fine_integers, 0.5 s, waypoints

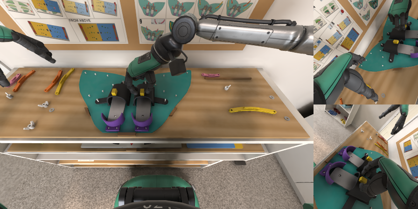R 440 53 94, 2 5 -100, 3 100 5, 25, tips 15 27 124, 24 67 125, 7 67 125, -10 40 64, -21 39 58. L 429 348 191, 0 0 -100, -85 53 0, 96, tips 15 12 123, 21 -106 124, 4 -106 125, -13 -107 122, -28 -104 102. Base. Head 0 43. Camera 170 0 392, 58 0 -82, 0 -100 0
44020,5268,9404,430,31212,788,2475,1468,2699,12412,2390,6672,12542,651,6676,12500,-975,4047,6411,-2123,3929,5762,42871,34832,19065,-15199,27445,25,9600,1512,1202,12308,2108,-10567,12423,401,-10620,12530,-1250,-10690,12154,-2810,-10438,10221,0,0,0,-3,7479

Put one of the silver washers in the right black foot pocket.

44325,653,15182,1908,31232,606,2460,1474,2645,12408,2393,6681,12564,599,6642,12499,-983,4038,6471,-2106,3909,5918,42863,34847,19091,-15198,27444,25,9600,1511,1202,12308,2108,-10567,12423,401,-10620,12530,-1250,-10690,12154,-2810,-10438,10221,6,-28,-1,-4,7459
